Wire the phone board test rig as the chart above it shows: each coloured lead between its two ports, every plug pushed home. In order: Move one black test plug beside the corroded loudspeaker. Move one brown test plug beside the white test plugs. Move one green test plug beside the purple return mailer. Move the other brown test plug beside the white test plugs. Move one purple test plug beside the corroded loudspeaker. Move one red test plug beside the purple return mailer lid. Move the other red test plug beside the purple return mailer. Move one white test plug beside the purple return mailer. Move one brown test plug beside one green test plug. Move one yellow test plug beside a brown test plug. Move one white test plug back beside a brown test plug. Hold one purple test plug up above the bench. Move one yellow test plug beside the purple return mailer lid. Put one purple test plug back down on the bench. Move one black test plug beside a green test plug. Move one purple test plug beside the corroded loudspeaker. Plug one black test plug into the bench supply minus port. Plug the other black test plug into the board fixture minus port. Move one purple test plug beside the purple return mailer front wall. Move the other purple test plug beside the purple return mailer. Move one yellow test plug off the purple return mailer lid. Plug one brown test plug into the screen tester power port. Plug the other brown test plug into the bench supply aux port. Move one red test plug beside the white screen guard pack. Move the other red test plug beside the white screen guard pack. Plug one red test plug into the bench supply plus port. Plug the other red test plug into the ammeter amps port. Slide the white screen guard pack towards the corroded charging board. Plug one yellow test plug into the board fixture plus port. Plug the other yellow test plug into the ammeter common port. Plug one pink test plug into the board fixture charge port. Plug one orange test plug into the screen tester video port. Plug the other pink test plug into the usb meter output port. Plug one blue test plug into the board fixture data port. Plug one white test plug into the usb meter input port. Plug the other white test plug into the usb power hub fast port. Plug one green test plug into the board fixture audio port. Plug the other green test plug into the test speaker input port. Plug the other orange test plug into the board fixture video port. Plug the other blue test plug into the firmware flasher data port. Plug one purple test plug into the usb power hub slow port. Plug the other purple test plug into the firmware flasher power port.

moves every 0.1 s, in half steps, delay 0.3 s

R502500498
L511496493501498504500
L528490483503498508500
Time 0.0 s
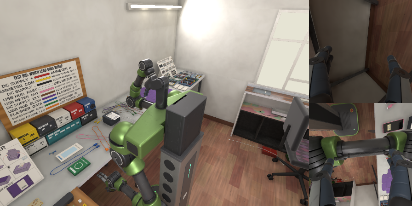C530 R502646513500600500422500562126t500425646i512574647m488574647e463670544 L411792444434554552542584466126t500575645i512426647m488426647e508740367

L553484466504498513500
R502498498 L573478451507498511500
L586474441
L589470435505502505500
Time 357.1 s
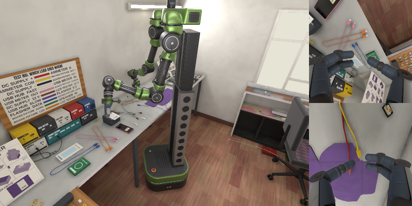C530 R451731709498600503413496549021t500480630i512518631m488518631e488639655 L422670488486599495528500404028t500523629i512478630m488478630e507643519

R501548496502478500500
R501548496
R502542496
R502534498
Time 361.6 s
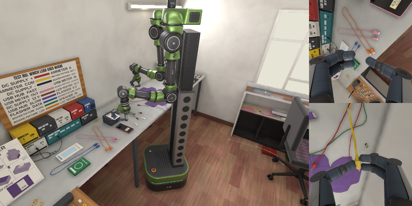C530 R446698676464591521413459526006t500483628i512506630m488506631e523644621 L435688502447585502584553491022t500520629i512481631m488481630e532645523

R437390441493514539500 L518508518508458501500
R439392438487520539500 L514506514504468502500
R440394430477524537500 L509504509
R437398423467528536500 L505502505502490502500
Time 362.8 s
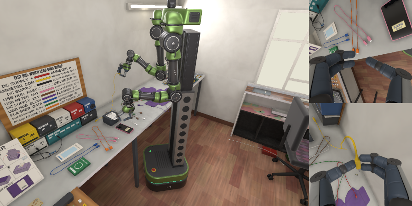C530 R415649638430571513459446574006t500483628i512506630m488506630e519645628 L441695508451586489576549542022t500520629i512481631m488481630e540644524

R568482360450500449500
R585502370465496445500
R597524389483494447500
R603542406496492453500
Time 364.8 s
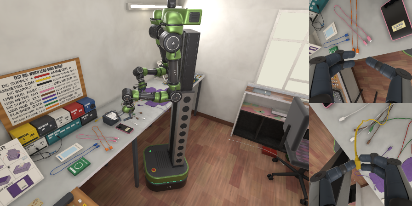C530 R476686591498600506445494583006t500483628i512506630m488506630e538638651 L441695508451586489576549542022t500520629i512481631m488481630e540644524

R572608521
R568608533
R564606538
R557600540
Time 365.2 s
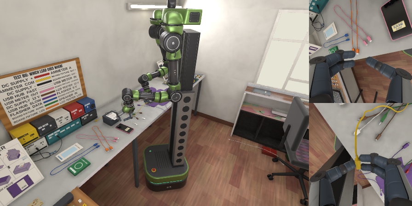C530 R489706590500600504445497583006t500483628i512506630m488506630e541634660 L441695508451586489576549542022t500520629i512481631m488481630e540644524

R550594537500500502500
R540586531
R533580526
R527572522
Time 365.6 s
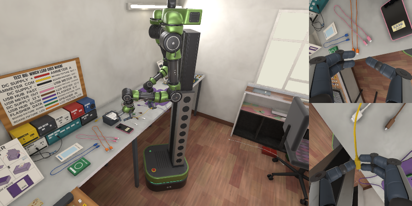C530 R498721595500600504445497584006t500483628i512506630m488506630e541632667 L441695509451586489576549542022t500520629i512481631m488481630e540644524

R518562514
R511548505
R506530501
R504516501
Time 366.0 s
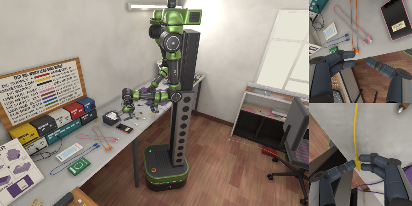C530 R505737600500600504445496584006t500483628i512506630m488506630e538632670 L441695509451586489576549542022t500520629i512481631m488481630e540644524

hold
hold
hold
R502502500502502500500
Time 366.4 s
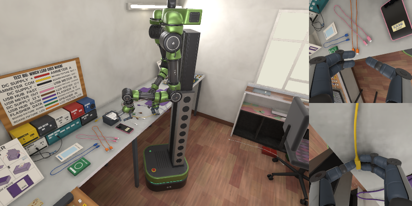C530 R507743601500600504445497584005t500483627i512506630m488506630e536633669 L441695508451586489576549542022t500520629i512481631m488481630e540644524

hold
L498500500
hold
hold
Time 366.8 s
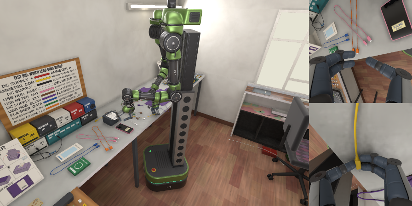C530 R507743601499600504446496584005t500483627i512506630m488506630e536633669 L441695508451586489576549542022t500520629i512481631m488481630e540644524

hold
R503490508t500505499i500493495
R506480515500504500500
R513474526500508500500
R516476532500510500500
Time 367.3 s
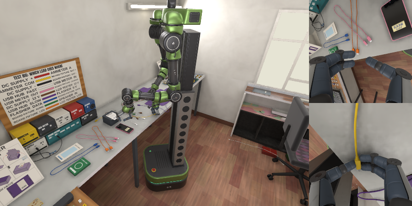C530 R507743601499600504446496584005t500483627i512506630m488506630e535633669 L441695509451586489576549542022t500520629i512481631m488481630e539644524

R521486539500512500500
R523496541500512500500
R523506537500512500500
R518514531500510500500
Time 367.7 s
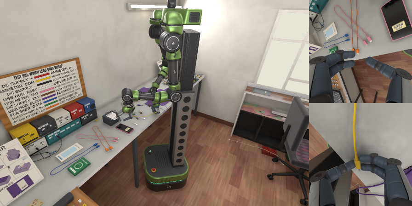C530 R508740604500600504449496586006t500482628i512505629m488506630e539630672 L441695508451586489576549542022t500520629i512481631m488481630e539644524

R513522522
R508524513t500506497i500494497
R505518507500502500500
R502510502
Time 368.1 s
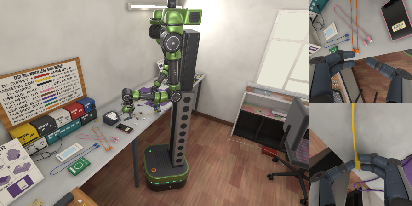C530 R512740610500600504454496589006t500482628i512505629m488506630e544627674 L441695509451586489576549542022t500520629i512481631m488481630e539644524

hold
hold
hold
Rt500503499i500497498m500497498
